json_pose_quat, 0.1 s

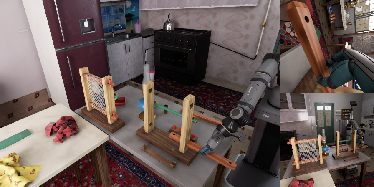R 641 -188 893, -1 -51 -86, 100 -1 0, 21, tips 13 21 104, 18 54 105, 4 55 104. Base. Camera 1281 45 1532, -64 -61 -47, -68 73 -4
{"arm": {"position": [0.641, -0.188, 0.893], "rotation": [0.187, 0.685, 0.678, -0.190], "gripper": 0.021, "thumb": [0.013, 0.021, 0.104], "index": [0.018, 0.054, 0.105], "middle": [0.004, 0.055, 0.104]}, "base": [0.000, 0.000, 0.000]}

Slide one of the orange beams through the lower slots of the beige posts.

{"arm": {"position": [0.641, -0.231, 0.894], "rotation": [0.189, 0.684, 0.678, -0.190], "gripper": 0.006, "thumb": [0.015, 0.041, 0.098], "index": [0.017, 0.040, 0.100], "middle": [0.004, 0.048, 0.102]}}
